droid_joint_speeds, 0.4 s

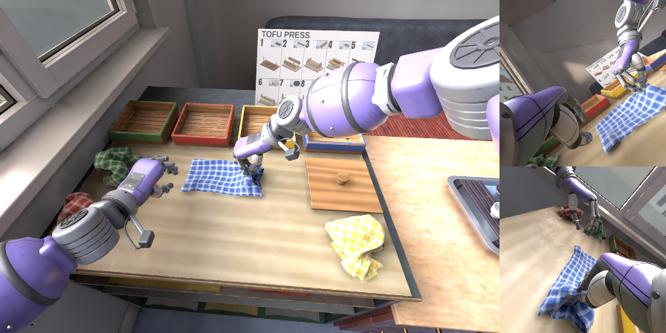R joints 123 14 -136 71 -18 26 105, 555 6 59, 0 1 -100, 16 99 1, 0, tips 12 42 123, 21 48 125, 3 51 125, -13 47 121. L joints 26 55 -29 123 -16 -32 66, 502 201 99, 56 -14 -82, -80 19 -57, 20, tips 15 -29 124, 21 -64 125, 4 -64 125, -13 -65 122. Torso joints 404. Base. Head 0 50. Camera 172 0 539, 64 0 -77, 0 -100 0

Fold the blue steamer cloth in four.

[0.25, 0.08, 0.09, 0.27, 0.03, -0.09, 0.16, 1.00, 0.000, 0.000, 0.000, 0.000, 0.000, 0.000, 0.000, 0.000, 0.000, 0.000, 0.000, 0.000, 0.00, 0.01, 0.00, 0.01, 0.01, -0.01, 0.00, 0.79, 0.000, 0.000, 0.000, 0.000, 0.000, 0.000, 0.000, 0.000, 0.000, 0.000, 0.000, 0.000, -0.003, 0.000, 0.000, 0.000, 0.00, 0.00]
